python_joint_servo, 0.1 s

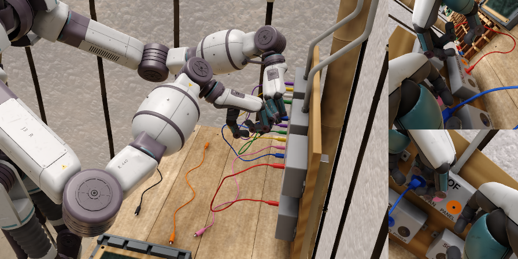R joints 60 32 -60 110 10 -91 66, 732 -82 263, 29 -11 -95, 94 -16 30, 12, tips 24 35 133, 26 82 135, 9 54 92. L joints 62 16 -33 69 75 -82 -75, 823 21 261, 31 -15 -94, 16 98 -10, 12, tips 25 -35 134, 26 -79 136, 9 -55 81. Torso joints 569. Base. Camera 571 -1038 872, -1 85 -52, 100 2 0
right.servo_j([1.051, 0.557, -1.045, 1.927, 0.178, -1.592, 1.145])
right.gripper.move(0.012)
right.move_thumb(0.024, 0.035, 0.133)
right.move_index(0.026, 0.082, 0.135)
right.move_middle(0.009, 0.054, 0.092)
left.servo_j([1.091, 0.279, -0.583, 1.212, 1.304, -1.423, -1.304])
left.gripper.move(0.012)
left.move_thumb(0.025, -0.035, 0.134)
left.move_index(0.026, -0.079, 0.136)
left.move_middle(0.009, -0.055, 0.081)
torso.move(0.569)
base.move(0.000, 0.000, 0.000)

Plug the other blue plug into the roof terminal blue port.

right.servo_j([1.051, 0.557, -1.044, 1.926, 0.178, -1.591, 1.145])
right.move_thumb(0.025, 0.035, 0.133)
right.move_middle(0.009, 0.054, 0.093)
left.servo_j([1.084, 0.283, -0.582, 1.222, 1.305, -1.424, -1.300])
left.gripper.move(0.011)
left.move_thumb(0.024, -0.037, 0.134)
left.move_index(0.026, -0.081, 0.135)
left.move_middle(0.009, -0.053, 0.090)
